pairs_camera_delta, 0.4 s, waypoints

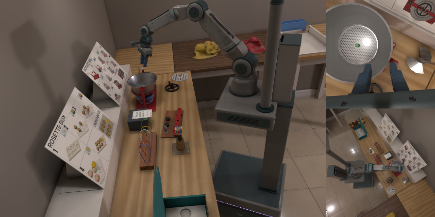R -128 -293 1739, -14 82 55, -51 -54 67, 32. Base. Camera 995, -13 -81 -58

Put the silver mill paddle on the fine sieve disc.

position x=+2 y=-46 z=+71 rotation rx=-5.6 ry=-3.5 rz=+19.6 | base forward=+0 left=+0 turn_left=+0.0
